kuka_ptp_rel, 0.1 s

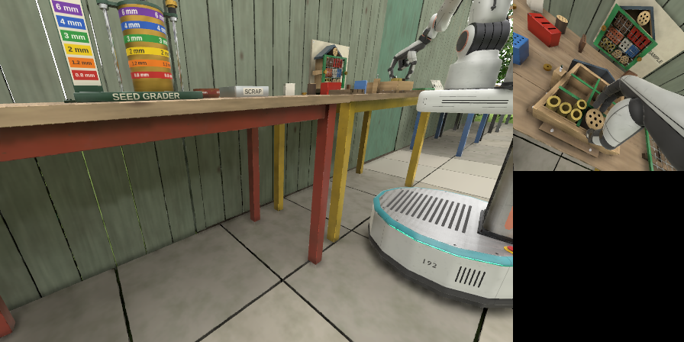R joints 61 5 117 30 52 -97, 409 -373 894, -1 1 -100, 100 -10 -1, 54, tips 20 28 177, 34 103 178, 9 104 178, -15 61 80, -31 59 72. Torso joints 399. Base. Camera -35 1263 807, 69 -64 -33, -68 -73 -2

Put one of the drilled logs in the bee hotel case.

PTP_REL {A1 -1.40, A2 -1.24, A3 -0.47, A4 -1.42, A5 -0.13, A6 3.82}
GRIP(68.0)
SET_thumb({thumb_x 1.1, thumb_y -3.1, thumb_z 0.0})
SET_index({index_x 0.0, index_y 3.7, index_z -0.1})
SET_middle({middle_x 0.0, middle_y 3.7, middle_z 0.0})
SET_ring({ring_x 0.0, ring_y 1.0, ring_z 3.0})
